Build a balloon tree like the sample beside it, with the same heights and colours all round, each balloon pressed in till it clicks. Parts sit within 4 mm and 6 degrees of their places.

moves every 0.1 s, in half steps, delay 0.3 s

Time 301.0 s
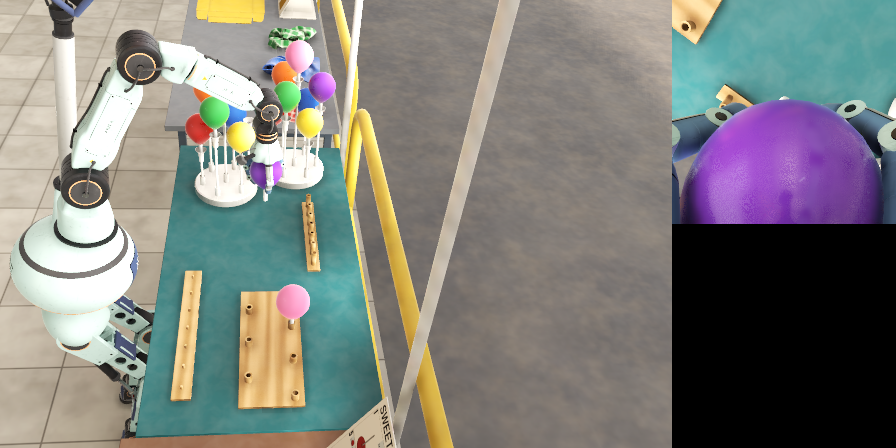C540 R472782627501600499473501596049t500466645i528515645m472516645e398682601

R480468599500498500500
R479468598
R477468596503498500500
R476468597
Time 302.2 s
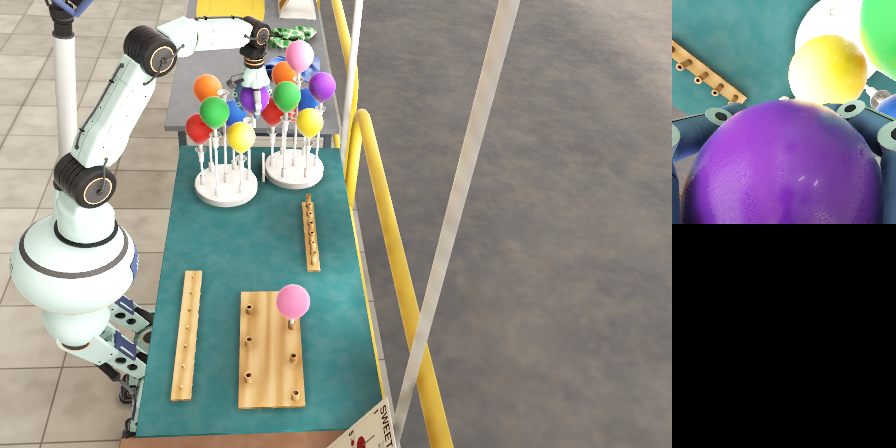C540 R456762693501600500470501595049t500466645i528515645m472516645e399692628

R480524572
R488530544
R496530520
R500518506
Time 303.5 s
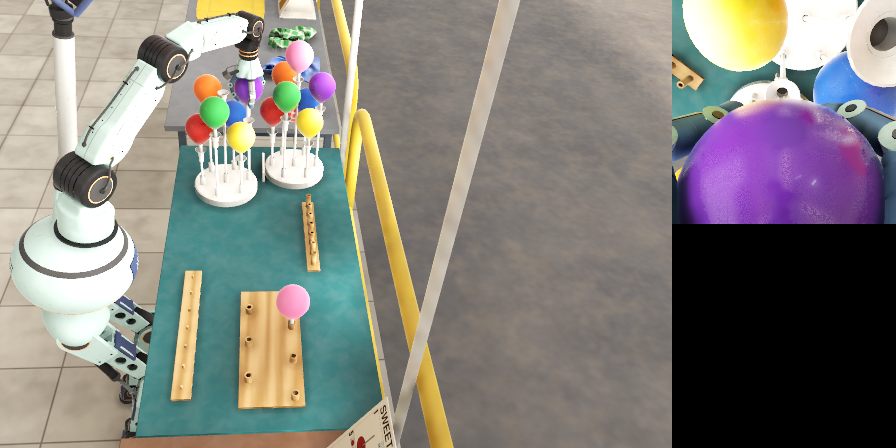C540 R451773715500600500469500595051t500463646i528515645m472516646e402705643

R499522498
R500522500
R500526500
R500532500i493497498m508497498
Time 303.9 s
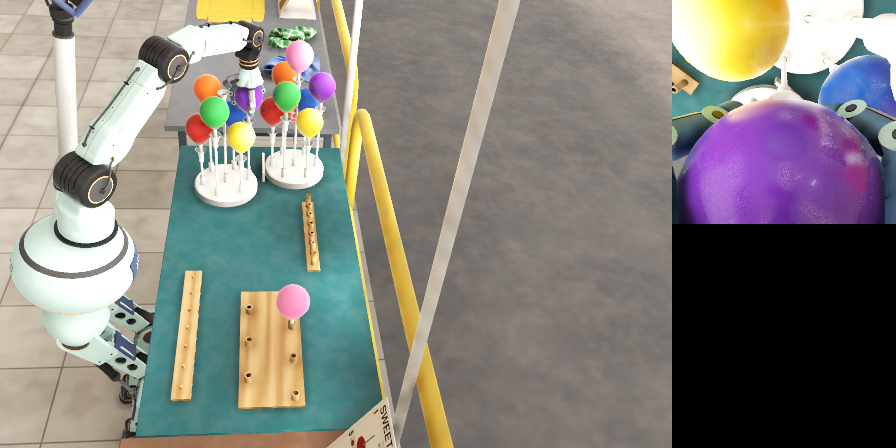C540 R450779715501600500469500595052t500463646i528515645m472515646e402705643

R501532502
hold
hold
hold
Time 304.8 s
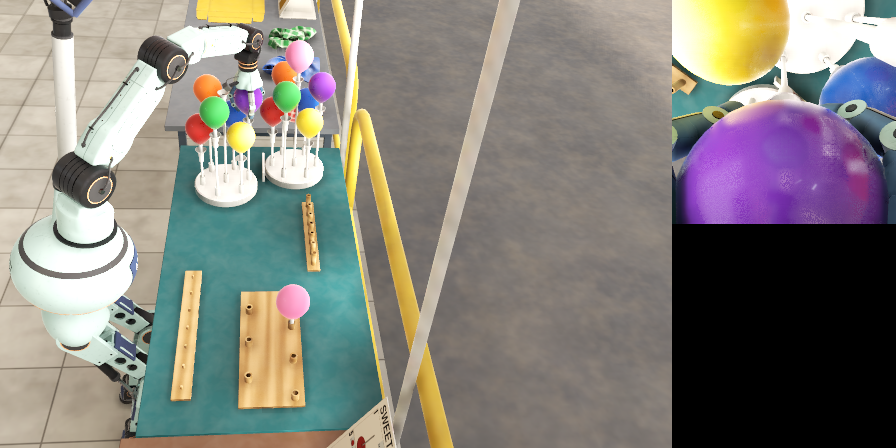C540 R450780715501600501469499595050t500463646i528515645m473515645e402705643

R499478498
hold
hold
hold
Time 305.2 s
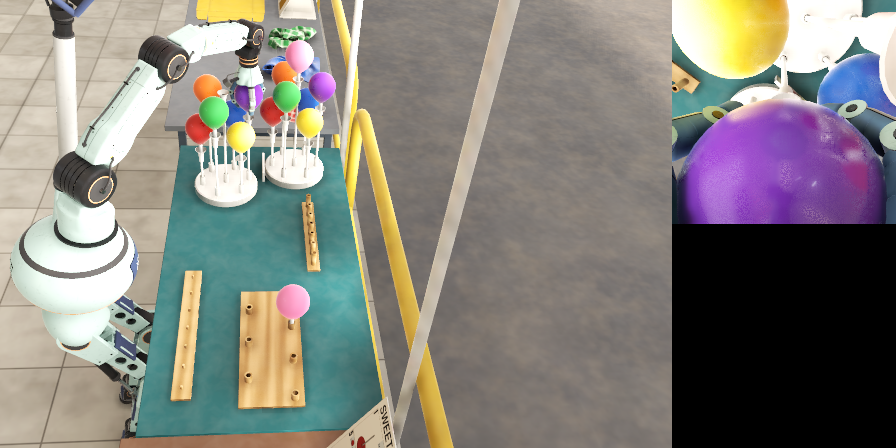C540 R450776715501600500469500595051t500463646i528516645m472515645e402704643

R500512500
R499520498502500499500t500505499i495497499m505497499
R500516497t500502500i498499500m502499500
Rt500499500i501501500m499501500
R500500500t500497500i503502500m497502500
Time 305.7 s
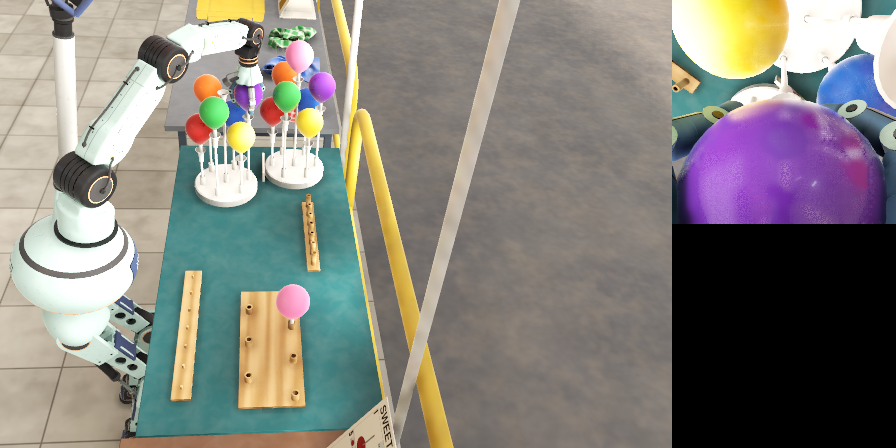C540 R450778715501600500469500595051t500463646i528516645m472515645e402704643

Rt500496500i504502500m496503500
Rt500494500i507505500m492505500
Rt500494500i508505501m491506501
hold
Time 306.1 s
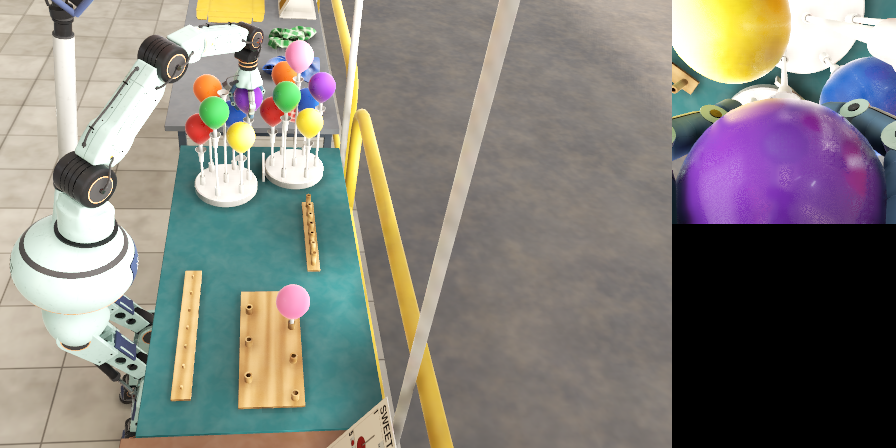C540 R450779714501600501469500595057t500460646i531517645m470517646e401704643

Rt500501501i503502501m498502501
Ri500500501
Rt500504500i498499500m503498500
Rt500503499i494497499m505497499
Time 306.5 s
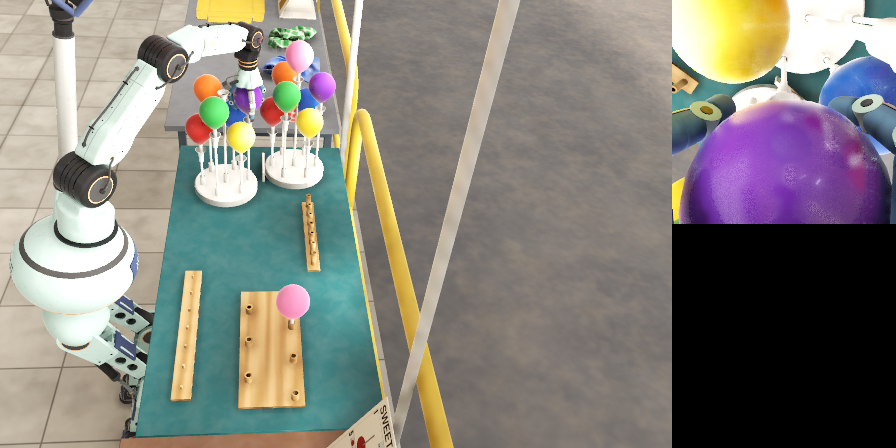C540 R450779714501600501469500595074t500454646i538522646m461523647e401704643

Rt500501500i499500500m500499500
Rt500504499i495498499m504497499
Rt500500501i501501500m499500500
hold
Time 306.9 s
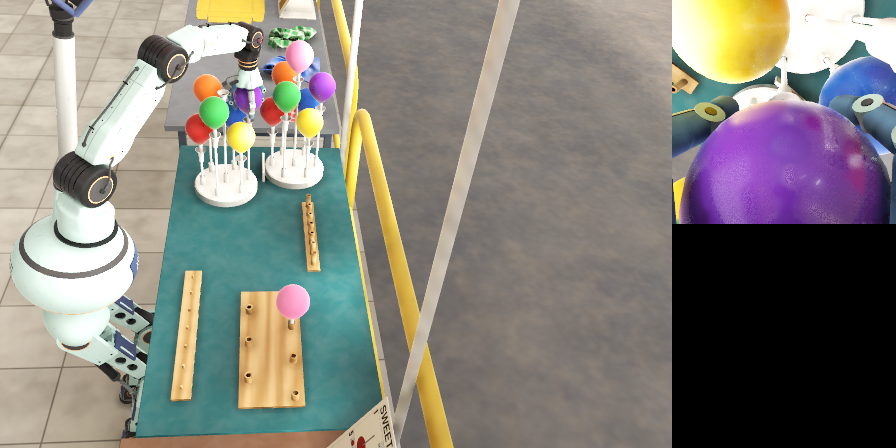C540 R450779714501600501469500595067t500458646i535520646m464521646e401704643

Ri502501501
hold
Rt500500499
hold
hold
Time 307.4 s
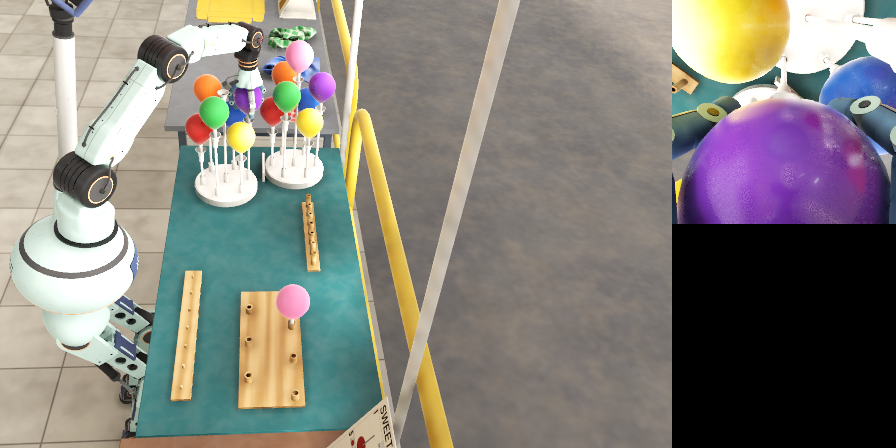C540 R450779714501600501469500595067t500458647i536521646m464520646e401704643

hold
Rt500494500i505503499m494503500
Rt500482501i516509500m484509501
Rt500480501i518510500m482510501
Rt500485500m487508500
hold
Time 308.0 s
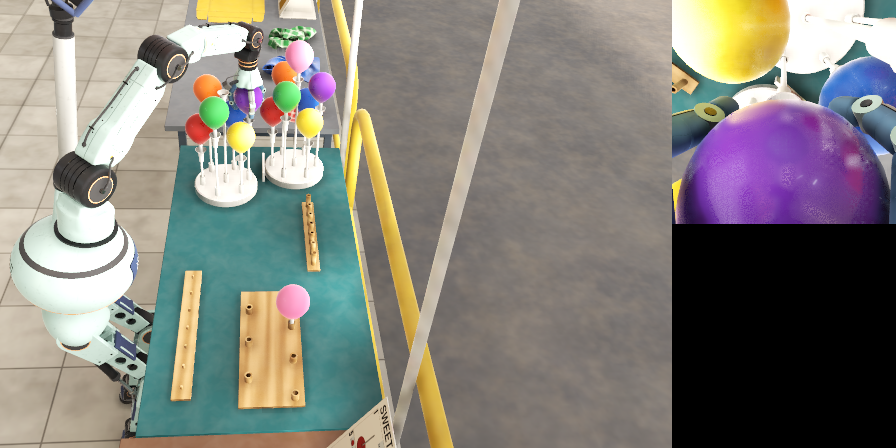C540 R450779714501600501469500595079t500452647i541524647m459523647e401704643

hold
hold
hold
R500498500
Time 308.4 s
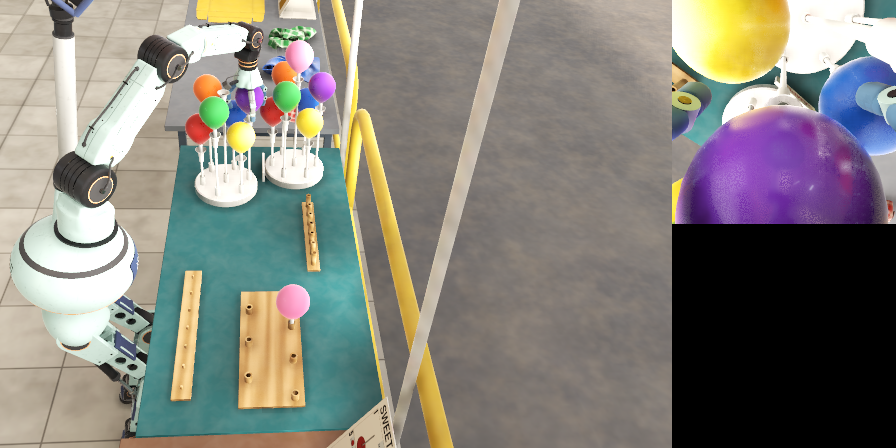C540 R450779714501600501469500595110t500437647i554531647m446531647e402704643

R500482500
R500462500
R500442500
R500430500
R500424500
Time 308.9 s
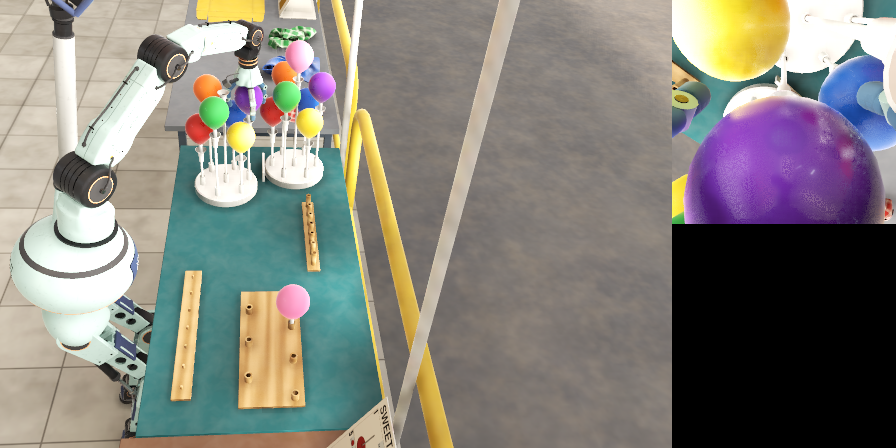C540 R450775714501600501469500595110t500437647i554531647m446531647e401704642

R500428500
R500442500
R501458502
R500478500
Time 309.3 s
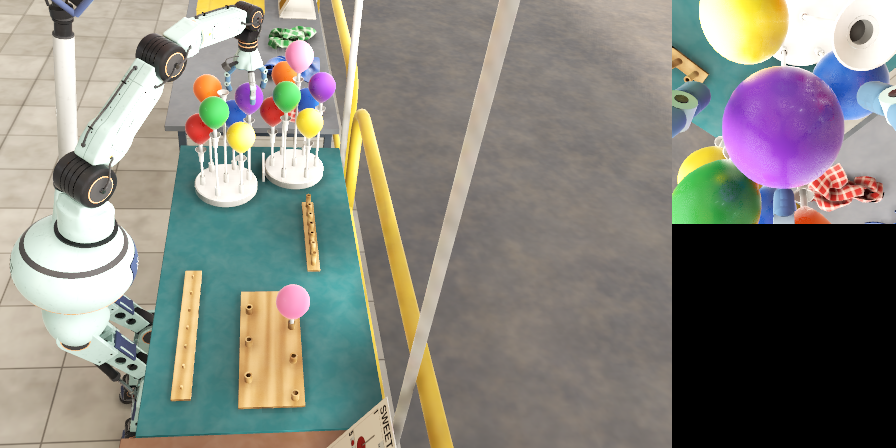C540 R450759714501600501469499595110t500437647i554531647m446531647e401703642

R500494500
hold
hold
R504492486
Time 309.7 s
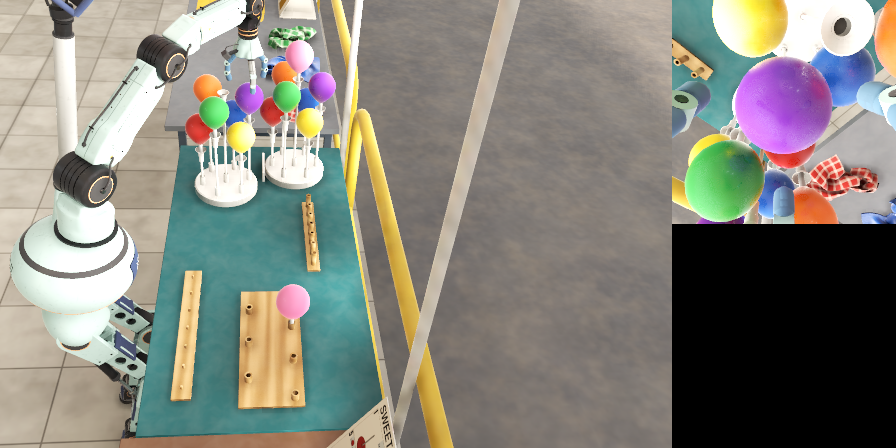C540 R450753714501600501469500595110t500437647i554531647m446531647e401704643

R508486467
R517494437
R525508415
R527518406500498500500
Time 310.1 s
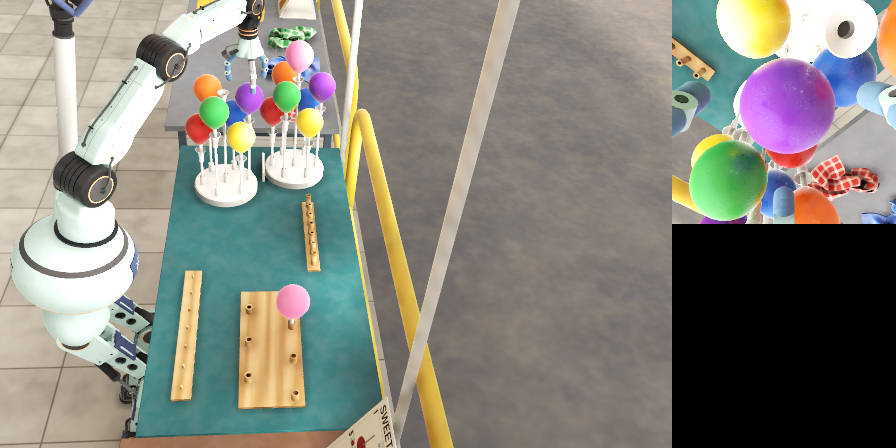C540 R451751711501600501469500595110t500437647i554531647m446531647e400702641

R529524401
R527528400
R527530403
R527532403
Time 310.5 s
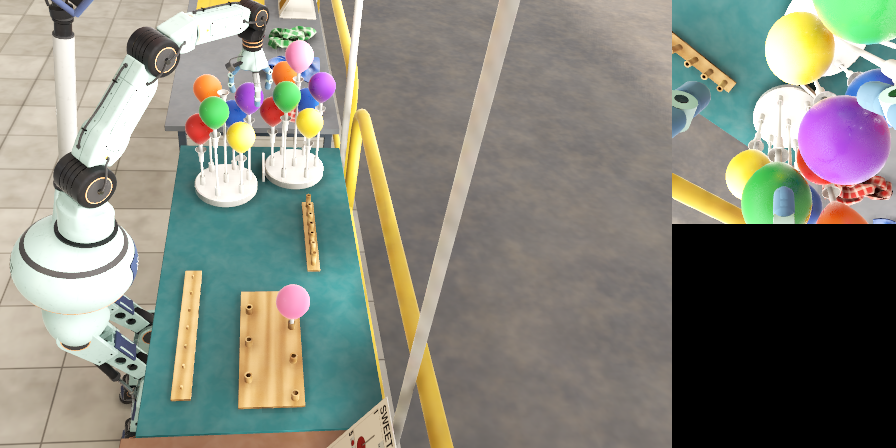C540 R457755691501600501468499595110t500437647i554531647m446531647e399691626

R527534403
R528534404497498500500
R527534403
R527536403
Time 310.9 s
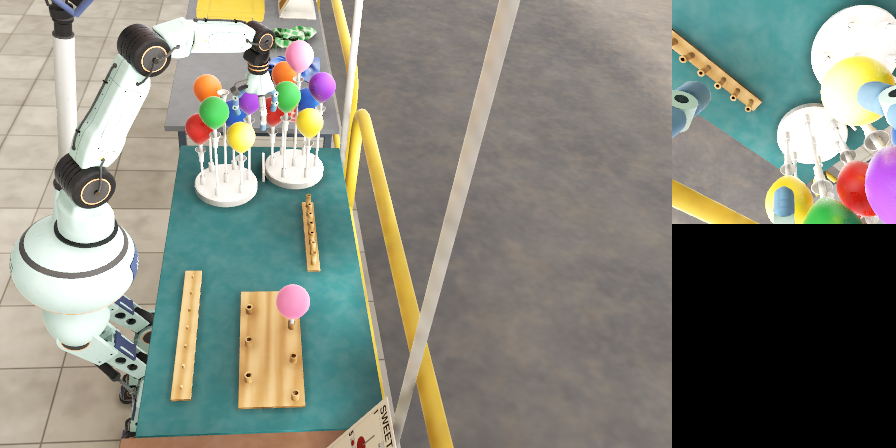C540 R463762669501600501468499595110t500437647i554531647m446531647e397685614

R527536403500498500500
R527536406
R528536407
R527538406
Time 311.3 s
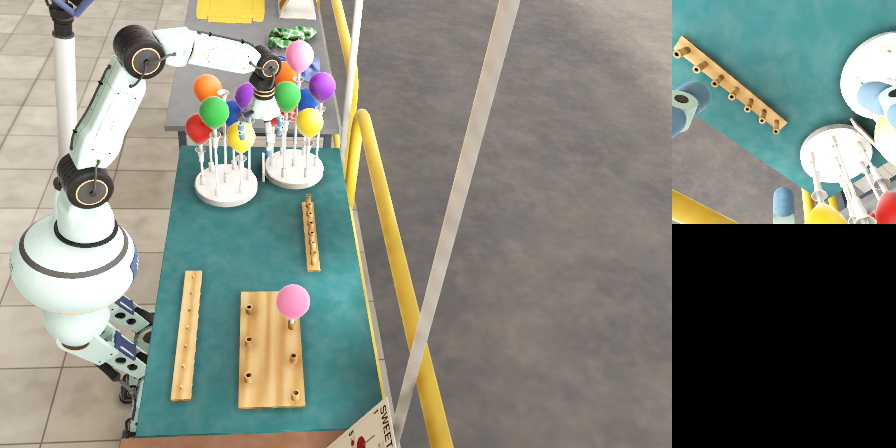C540 R469770648501600501466499594110t500437647i554531647m446531647e396683606

R527538406499498498500
R527538406
R527538406
R527540403497500500500
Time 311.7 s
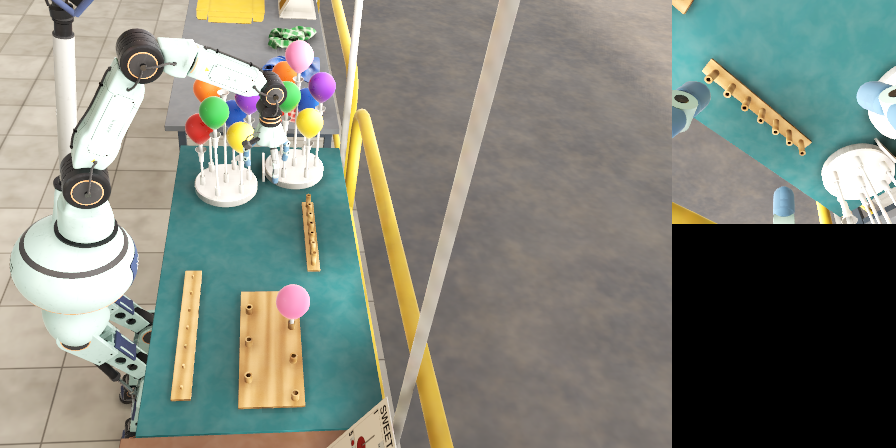C540 R476779627501600501466499594110t500437647i554531647m446531647e399683601

R527538406
R525540407499498498500
R527540406
R527538406
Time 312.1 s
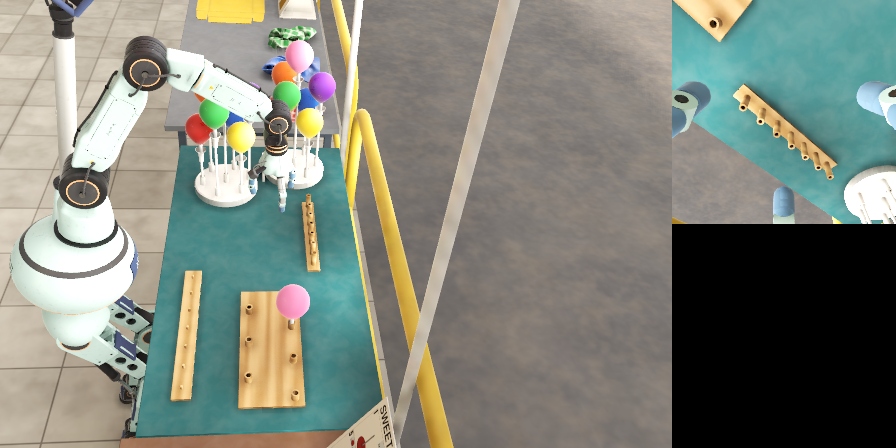C540 R482787606501600500465500594110t500437647i554531647m446531647e404685596

R528540404
R527540406498498501500
R525540407
R527540406
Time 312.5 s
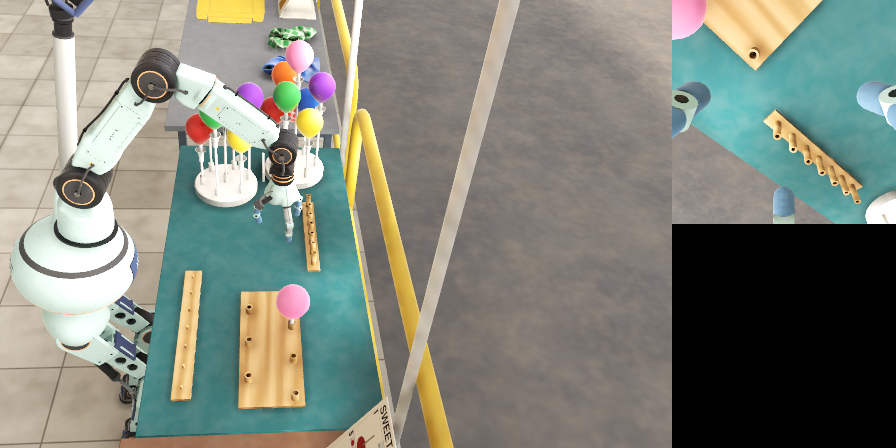C540 R488796584501600501464500593110t500437647i554531647m446531647e412690589

R528540407
R525538413
R521534424499500498500
R515524444
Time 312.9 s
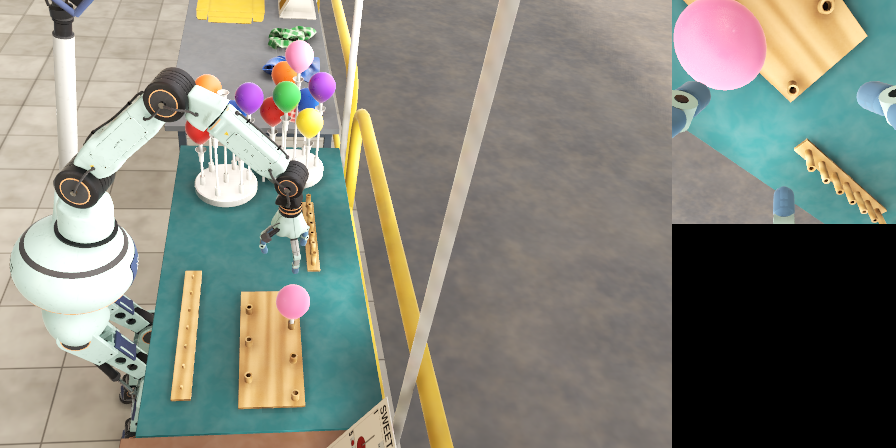C540 R493805564500600500463500593110t500437647i554531647m446531647e421697580

R510516462
R506506482
R502502496
hold
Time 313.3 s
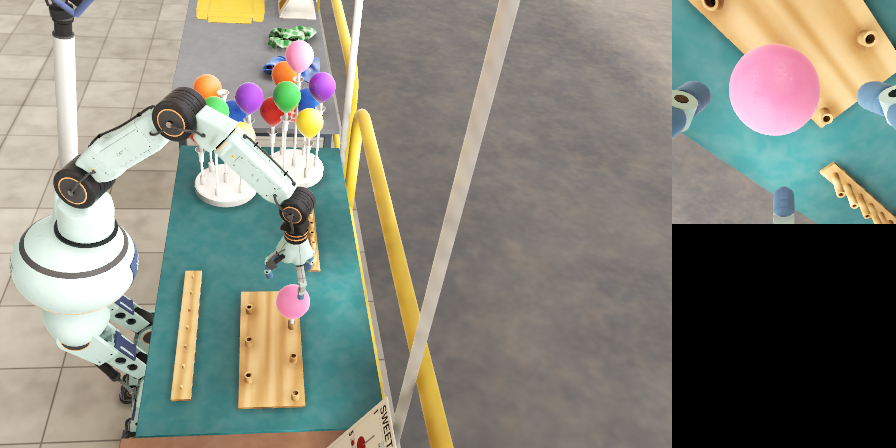C540 R497811550501600500463500593110t500437647i554531647m446531647e426704573

hold
hold
R500524500
R500550500
